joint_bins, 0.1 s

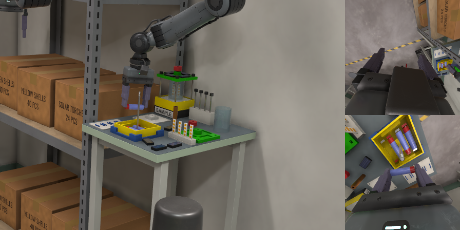R joints -11 18 -32 86 -28 -62 50, 250 -139 872, -1 7 -100, -18 98 7, 64. L joints -3 -9 18 107 -34 -103 15, 392 279 1072, 0 0 -100, 0 -100 0, 94. Torso joints 736. Base. Camera -1610 219 1339, 94 -25 -25, -24 -97 8

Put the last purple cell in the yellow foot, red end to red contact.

120 123 136 129 141 131 144 149 128 128 128 128 128 128 128 255 128 128 128 128
